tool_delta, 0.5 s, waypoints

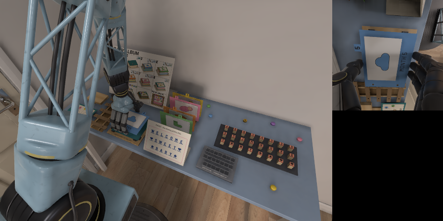R -221 671 574, -1 100 -2, -43 -2 -90, 126, tips 0 -78 176, 30 72 178, 0 72 178, -30 71 178. Base. Camera 1540, -3 73 68, 100 4 0

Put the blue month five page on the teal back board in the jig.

R526500502499500500485t500506501i500497501m500495501r500498500 B500500500
